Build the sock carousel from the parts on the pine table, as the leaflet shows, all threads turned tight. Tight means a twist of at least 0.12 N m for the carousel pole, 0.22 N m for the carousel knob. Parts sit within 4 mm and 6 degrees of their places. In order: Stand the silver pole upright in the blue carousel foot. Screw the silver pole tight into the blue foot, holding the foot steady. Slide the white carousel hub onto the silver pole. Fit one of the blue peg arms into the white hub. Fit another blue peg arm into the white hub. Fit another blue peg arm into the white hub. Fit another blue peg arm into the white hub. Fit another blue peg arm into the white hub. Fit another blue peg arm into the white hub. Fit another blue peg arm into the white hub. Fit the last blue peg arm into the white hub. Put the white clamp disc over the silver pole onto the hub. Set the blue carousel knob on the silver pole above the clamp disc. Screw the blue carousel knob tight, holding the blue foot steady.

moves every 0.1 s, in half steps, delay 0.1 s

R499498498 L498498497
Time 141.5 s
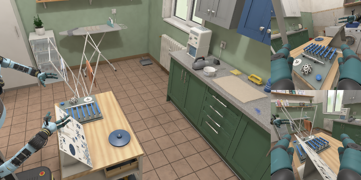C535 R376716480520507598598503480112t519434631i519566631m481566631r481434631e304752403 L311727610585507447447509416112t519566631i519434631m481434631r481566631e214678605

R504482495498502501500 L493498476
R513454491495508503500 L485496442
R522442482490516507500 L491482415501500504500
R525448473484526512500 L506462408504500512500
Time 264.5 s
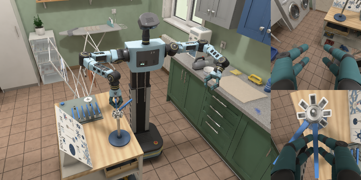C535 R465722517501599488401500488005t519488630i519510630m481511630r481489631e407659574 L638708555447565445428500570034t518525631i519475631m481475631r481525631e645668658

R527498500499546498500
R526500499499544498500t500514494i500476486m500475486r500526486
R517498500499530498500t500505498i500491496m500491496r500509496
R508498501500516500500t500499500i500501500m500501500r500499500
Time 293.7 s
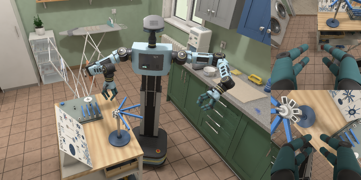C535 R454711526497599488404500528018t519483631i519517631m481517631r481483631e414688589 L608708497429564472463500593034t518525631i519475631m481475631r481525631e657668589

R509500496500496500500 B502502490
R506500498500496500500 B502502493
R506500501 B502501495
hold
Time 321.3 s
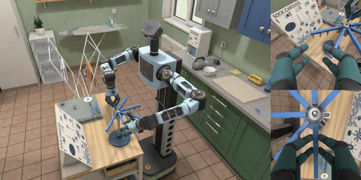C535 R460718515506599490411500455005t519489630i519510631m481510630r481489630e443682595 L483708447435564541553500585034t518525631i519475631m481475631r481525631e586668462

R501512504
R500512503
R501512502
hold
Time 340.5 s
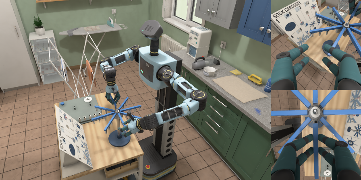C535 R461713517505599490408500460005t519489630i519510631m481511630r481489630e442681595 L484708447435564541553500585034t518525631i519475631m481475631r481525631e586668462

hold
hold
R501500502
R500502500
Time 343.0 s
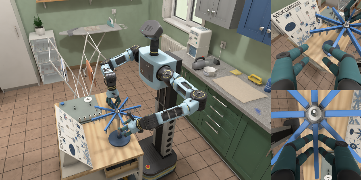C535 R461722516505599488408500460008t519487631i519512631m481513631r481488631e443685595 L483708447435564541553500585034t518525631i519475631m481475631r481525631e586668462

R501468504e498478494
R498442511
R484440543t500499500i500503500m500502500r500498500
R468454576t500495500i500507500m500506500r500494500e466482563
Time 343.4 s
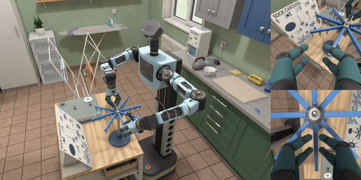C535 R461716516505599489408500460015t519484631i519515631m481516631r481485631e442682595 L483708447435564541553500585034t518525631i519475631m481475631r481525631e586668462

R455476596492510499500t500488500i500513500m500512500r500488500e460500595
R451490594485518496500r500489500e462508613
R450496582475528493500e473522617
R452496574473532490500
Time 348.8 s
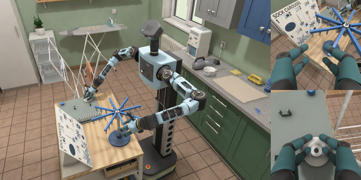C535 R381781618438576483475500597013t519485631i519514631m481523631r481480631e459698676 L483708447435564541553500585034t518525631i519475631m481475631r481525631e586668462

Rt500505500i500495500m500500501
Rt500505500i500495500m500501500
Rt500505500i500495500
Rt500505500i500495500r500501500
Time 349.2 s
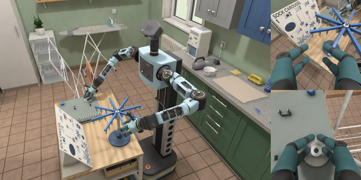C535 R381781618438576484475500597001t519491631i519509631m481523631r481479631e459698676 L483708447435564541553500585034t518525631i519475631m481475631r481525631e586668462

Rt500507496i500489494m500487496r500512496
Rt500514492i500478487m500474491r500524490
Rt500508495i500486492m500483495r500516494
Rt500501499i500497498m500494499r500505499
R501498502t500499500i500499499m500496499r500504499
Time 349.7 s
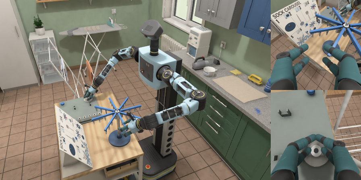C535 R381781618438576483475500597000t519495630i519505630m481520631r481481631e459698676 L483708447435564541553500585034t518525631i519475631m481475631r481525631e586668462

R501476502i500499499m500496499
R501448502
R503422498500500503500
R507414493
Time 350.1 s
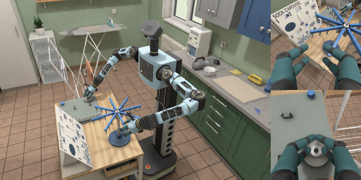C535 R381776618438576484475500597000t519493630i519507630m481521631r481480631e459696677 L483708447435565541553500585034t518525631i519475631m481475631r481525631e586668462

R515408477501496502500
R523404459503490500500
R532400441504486499500t500502499i500497499
R539400428504484499500
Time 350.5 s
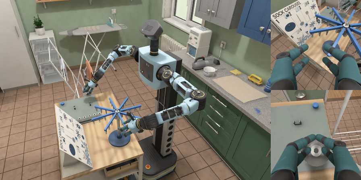C535 R384760614437576482472499596000t519493630i519507630m481521631r481480631e460688680 L483708447435564541553500585034t518525631i519475631m481475631r481525631e586668462

R545402422504482499500
R545402422506482501500
R544402420506482501500
R544402417506484501500e471508474
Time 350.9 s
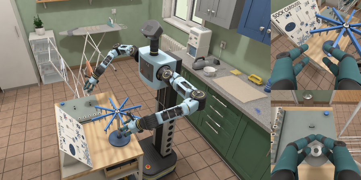C535 R391744601439576479463496593000t519493630i519506630m481521631r481480631e458685680 L483708447435564541553500585034t518525631i519475631m481475631r481525631e586668462

R544404417504484499500e467516464
R544406417504482499500
R546408416504482499500
R547408415504480499500
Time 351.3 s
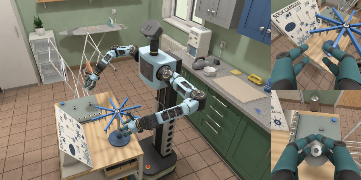C535 R398728586441577475454493588000t519493630i519506630m481521631r481480631e453688675 L483708447435565540553500585034t518525631i519475631m481475631r481525631e586668462

R549412411502480499500
R551416410502480499500
R552424407502478499500
R554430403502476499500e453504399
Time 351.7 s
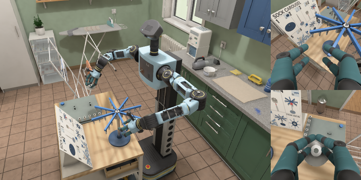C535 R407713571445578470444492582000t519493630i519506630m481521631r481480631e446692662 L483708447435565540553500585034t518525631i519475631m481475631r481525631e586668462

R556440399500474497500e459500397
R558448395499472498500e466496397
R558458392498472497500e473492394
R560468391496470498500
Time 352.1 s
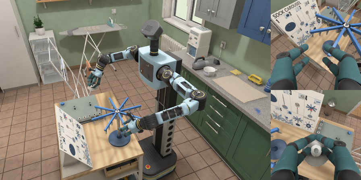C535 R416703553451579463432492573000t519493630i519506630m481521631r481480631e438693645 L483708447435565540553500585034t518525631i519475631m481475631r481525631e586668462

R562478390495468496500
R563486389493466497500
R562494387490466497500
R562500387490466497500
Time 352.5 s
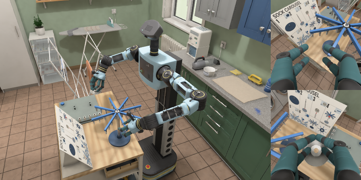C535 R427699533460579453419495559000t519493630i519506630m481521631r481480631e436692627 L483708447435565540553500585034t518525631i519475631m481475631r481525631e586668462

R560502388490466497500e512500423
R559504389490466497500e514496424
R546512396492472499500
R531520409494478499500
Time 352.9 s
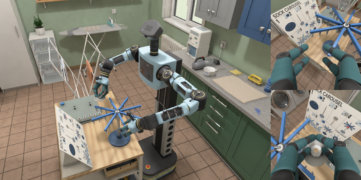C535 R437700513472578443409498542000t519493630i519506630m481521631r481480631e438692613 L483708447435565540553500585034t518525631i519475631m481475631r481525631e586668462

R513518439
hold
hold
hold
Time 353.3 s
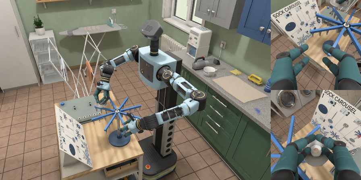C535 R440702502477577441407499536000t519493630i519506630m481521631r481480631e441692604 L483708447435564541553500585034t518525631i519475631m481475631r481525631e586668462

R501500504497500500500
hold
hold
hold
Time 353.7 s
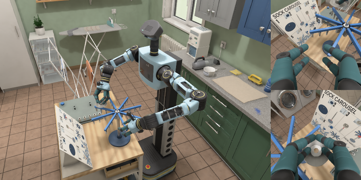C535 R440703503477576440407499535000t519493630i519506630m481521631r481480631e441692605 L483708447435564541553500585034t518525631i519475631m481475631r481525631e586668462

hold
R499498506
R500496507
R500496507
hold
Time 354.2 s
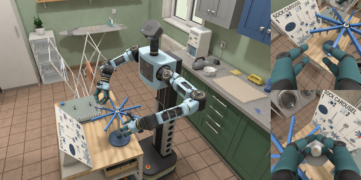C535 R440702503477576440407500535000t519493630i519506630m481521631r481480631e441692605 L483708447435564541553500585034t518525631i519475631m481475631r481525631e586668462

hold
hold
B500499501
B497495511
B494487528
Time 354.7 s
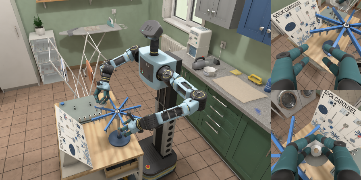C535 R440702503477576440406500535000t519493630i519506630m481521631r481480631e440692605 L484708447435564541553500585034t518525631i519475631m481475631r481525631e586668462

B490477546
B487470559
B485466566
B485466567
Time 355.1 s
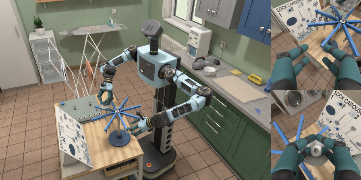C535 R449702500484576438403499525000t519493630i519506630m481521631r481480631e438692602 L499708449431564533543500590034t518525631i519475631m481475631r481525631e599668477

B486468563
B489474552
B492482536
B496492517
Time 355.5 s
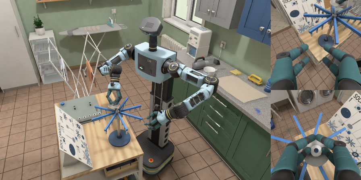C535 R464702500495576435400499507000t519493630i519506630m481521631r481480631e435692597 L522707458426564520526500596034t518525631i519475631m481475631r481525631e615668502

hold
hold
hold
hold
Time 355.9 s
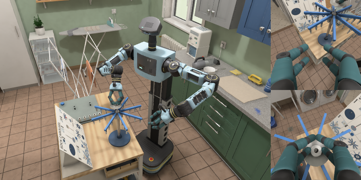C535 R467702499497576436400500504000t519493630i519506630m481521631r481480631e435692595 L525708459426564518523500597034t518525631i519475631m481475631r481525631e618668506

hold
hold
hold
hold
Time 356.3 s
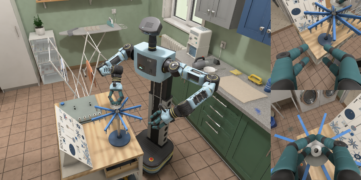C535 R467702499497576435400500504000t519493630i519506630m481521631r481480631e435692596 L526708460426564518523500597034t518525631i519475631m481475631r481525631e618668507

hold
hold
hold
hold
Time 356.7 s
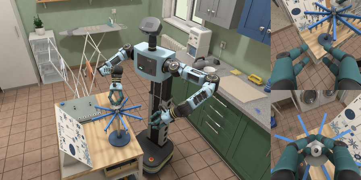C535 R467702499497576436400499504000t519493630i519506630m481521631r481480631e435692596 L526708459426564518524500597034t518525631i519475631m481475631r481525631e618668507

hold
hold
hold
hold
hold
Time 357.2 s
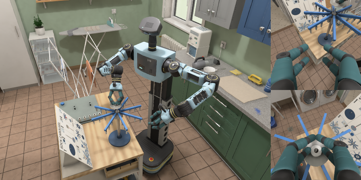C535 R467702499497576435400500504000t519493630i519506630m481521631r481480631e435692596 L526708459426564518524500597034t518525631i519475631m481475631r481525631e618668507

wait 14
R501502502
R503506500
R506510498
R506510498
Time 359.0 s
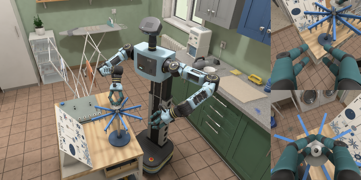C535 R467703499497576436400499504000t519493630i519506630m481521631r481480631e435693596 L526708459426564518524500597034t518525631i519475631m481475631r481525631e618668507

R508510497499502498500
R506510498
R506510498
R503510500
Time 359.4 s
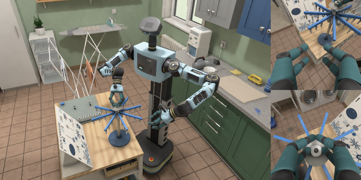C535 R468705497497576435400500505000t519493630i519506630m481521631r481480631e436693595 L526708459426564518524500597034t518525631i519475631m481475631r481525631e618668507

R501512502
R500512503
R501512504
R501512504
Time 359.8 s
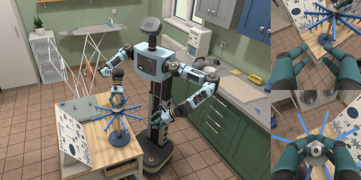C535 R468707497497576435400500505000t519493630i519506630m481521631r481480631e436695595 L526708459426564518524500597034t518525631i519475631m481475631r481525631e618668507

R501512504
R500512503
R500512503
R500512503
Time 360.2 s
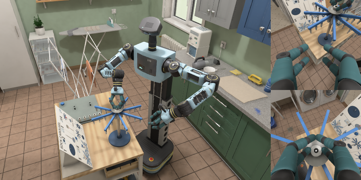C535 R468710497497576435400500505000t519493630i519506630m481521631r481480631e436696596 L526708459426564518524500597034t518525631i519475631m481475631r481525631e618668507

R501512504
R501512504
R501512504
R500512503
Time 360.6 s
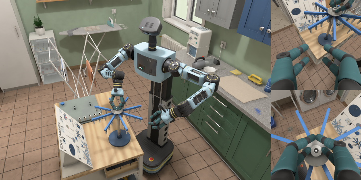C535 R468712497497576435400500505000t519493630i519506630m481521631r481480631e436697596 L526708459426564518524500597034t518525631i519475631m481475631r481525631e618668507

R500510503
hold
hold
hold
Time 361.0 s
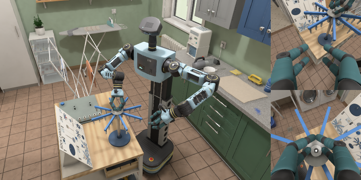C535 R468713497497576435400500505000t519493630i519506630m481521631r481480631e437698597 L526708459426564518524500597034t518525631i519475631m481475631r481525631e618668507

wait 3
Rt500498500i500501499m500497499r500503499
Rt500489501i500511501m500502500r500498500
Rt500483501i500519501m500506500r500493500
Rt500482501i500519501m500506500r500492500
Ri500513500m500507500r500492500
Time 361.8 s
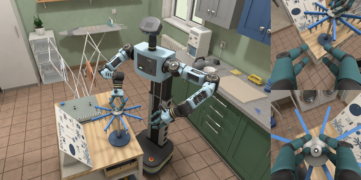C535 R468713497497576435400500505022t519480631i519519631m481524631r481477631e437698597 L526708459426564518524500597034t518525631i519475631m481475631r481525631e618668507

Rr500493501
Rm500504501
Rm500503501
Rr500497500
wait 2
Rm500501500r500499500
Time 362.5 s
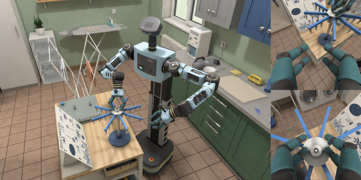C535 R468713497497576435400500505040t519472631i519528631m481530631r481469631e437698597 L526708459426564518524500597034t518525631i519475631m481475631r481525631e618668507

hold
Rm500501500r500501500
Rm500499500
R498498504
R499478516r500502500
R498452536t500497500i500503500m500502500r500499500
R484442553496508501500r500499500e473484524
R459456563493518500500m500502500e466492542
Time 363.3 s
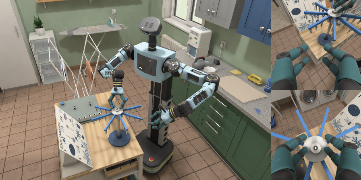C535 R468709500497576435400500505043t519470631i519529631m481530631r481470631e436697597 L525708459426564518524500597034t518525631i519475631m481475631r481525631e618668507

R435480564487530499500
R419502558482538498500
R412514553479542498500
R413518550477544499500
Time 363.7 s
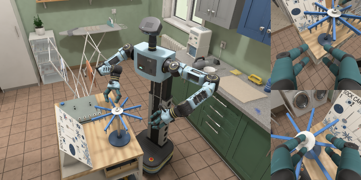C535 R457706510486571431402502522045t519469631i519531631m481531631r481469631e430698607 L526708460426564518524500597034t518525631i519475631m481475631r481525631e618668507

R414518549479544498500e485524569
R416518547478544496500e489520567
R415518546478544496500e492518565
R413518547478544496500
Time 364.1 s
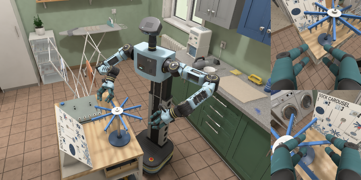C535 R442709517469562428411508545045t519469631i519531631m481531631r481469631e427703619 L526708459426564518524500597034t518525631i519475631m481475631r481525631e618668507

R413518547478544496500e507530559
R413518550478544493500e521546554
R409522552478544493500e538562549
R405524556480544492500e551570545
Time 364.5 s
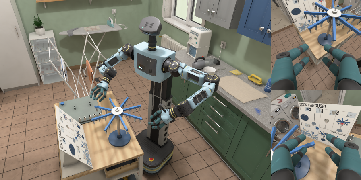C535 R427712525453554430426519564046t519469631i519531631m481531631r481469631e427707630 L525708459426564518524500597034t518525631i519475631m481475631r481525631e618668507

R400528559481546494500e561572538
R393532564483546493500e569570532
R389536569486544490500e573568524
R389540572489542491500e575562513
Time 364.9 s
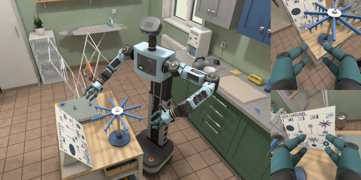C535 R409716534439550438446530578046t519469631i519531631m481531631r481469631e436719638 L526708459426564518524500597034t518525631i519475631m481475631r481525631e618668507

R390544576493538490500e576556503
R391546578497536492500e565544495
R392550579501532492500
R398552580504528492500
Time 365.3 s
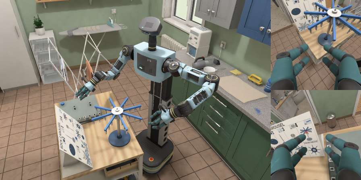C535 R390724547430551450465536586046t519469631i519531631m481531631r481469631e448728640 L526708459426564518524500597034t518525631i519475631m481475631r481525631e618668507

R399554582508524494500
R400556583513520494500e483488522
R401558582515516494500e476484522
R404558583518514494500e473480521
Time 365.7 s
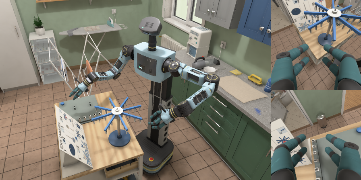C535 R372733560426557463479533592046t519469631i519531631m481531631r481469631e450729643 L525708459426564518524500597034t518525631i519475631m481475631r481525631e618668506

R407560583519512496500e476480517
R408560585522510499500e475480513
R408562585523510498500e473480510
R408562585524508500500e471478504
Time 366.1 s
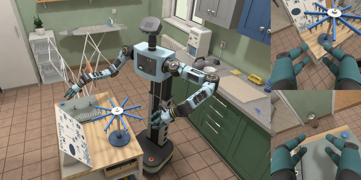C535 R356744574425562474486523596046t519469631i519531631m481531631r481469631e445725646 L525708459426564518524500597034t518525631i519475631m481475631r481525631e618668507

R410562584523508501500e470478496
R410564584524508503500e470476489
R411566583522510504500
R415570580521512505500
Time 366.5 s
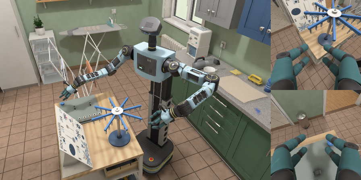C535 R340755588424564487490509599046t519469631i519531631m481531631r481469631e440722647 L525708460426564518523500597034t518525631i519475631m481475631r481525631e618668507

R429578565515512504500
R449586546
R473570524
hold
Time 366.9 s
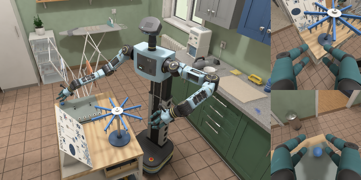C535 R328768599423563497496501600046t519469631i519531631m481531631r481469631e436718640 L525708460426565518523500597034t518525631i519475631m481475631r481525631e618668507

R500514503
R503502500
hold
hold
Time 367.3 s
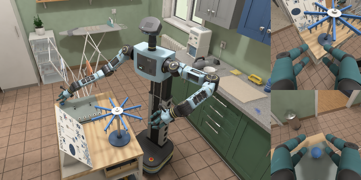C535 R327771600422563497496500600046t519469631i519531631m481531631r481469631e435718637 L525708460426564518524500597034t518525631i519475631m481475631r481525631e618668507

hold
hold
R504500499
hold
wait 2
